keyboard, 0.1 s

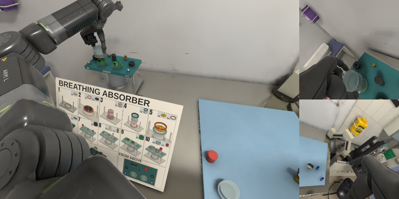R 537 61 -56, 0 100 0, 66 0 75, 96, tips 15 -12 123, 21 106 124, 4 106 125, -13 107 122, -28 104 102. L -241 307 645, 1 100 -1, 81 -1 -59, 35, tips 15 -13 124, 15 -80 125, 6 -45 63, -10 -43 56, -22 -41 51. Base. Head 41 45. Camera 545, 0 71 70, 100 0 0

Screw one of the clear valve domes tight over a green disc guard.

L> a1 f4 x15
